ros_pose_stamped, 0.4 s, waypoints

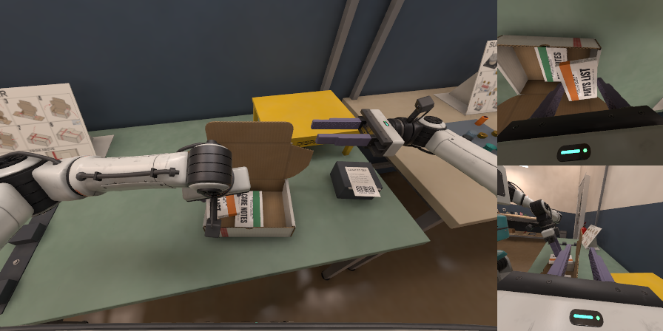R 516 -174 271, 1 100 0, 100 -1 -2, 45. L 424 75 126, 39 8 -92, -19 98 0, 84. Base. Head 0 50. Camera 147 0 578, 64 0 -76, 0 -100 0
right_pose: {position: {x: 0.5156, y: -0.1744, z: 0.2714}, orientation: {x: -0.507, y: -0.494, z: -0.499, w: 0.501}}
right_gripper: {position: 0.0449}
left_pose: {position: {x: 0.4245, y: 0.0750, z: 0.1255}, orientation: {x: -0.091, y: 0.975, z: 0.021, w: 0.204}}
left_gripper: {position: 0.0840}
base: {forward: 0.0000, left: 0.0000, turn_left: 0.000}
head: {pan: -0.001, tilt: 0.870}

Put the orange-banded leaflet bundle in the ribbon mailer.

right_pose: {position: {x: 0.5154, y: -0.1745, z: 0.2712}, orientation: {x: -0.506, y: -0.493, z: -0.499, w: 0.501}}
left_pose: {position: {x: 0.4316, y: -0.0004, z: 0.1098}, orientation: {x: 0.003, y: 0.978, z: -0.002, w: 0.208}}
left_gripper: {position: 0.0740}
base: {forward: 0.0000, left: 0.0001, turn_left: 0.000}
head: {pan: -0.003, tilt: 0.869}
